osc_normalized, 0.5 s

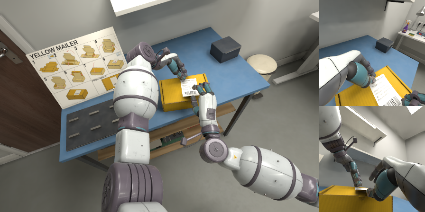R 732 -13 886, 90 -10 -42, 34 -44 83, 26, tips 21 33 152, 29 79 155, 6 79 154. L 858 -12 874, -41 -43 -80, -84 53 14, 0, tips 22 -52 153, 30 -68 154, 6 -59 151. Base. Camera 377 206 1426, 55 -8 -83, -33 -94 -12

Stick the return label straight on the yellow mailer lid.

[-0.005, 0.002, 0.000, 0.000, 0.000, 0.000, 0.61, 0.001, 0.014, 0.006, 0.000, 0.000, 0.000, 0.000, 0.000, 0.000, 0.001, -0.002, -0.011, 0.000, 0.000, 0.000, 1.00, 0.000, 0.000, 0.000, 0.000, 0.000, 0.000, 0.000, 0.000, 0.000, 0.000, 0.000, 0.000]
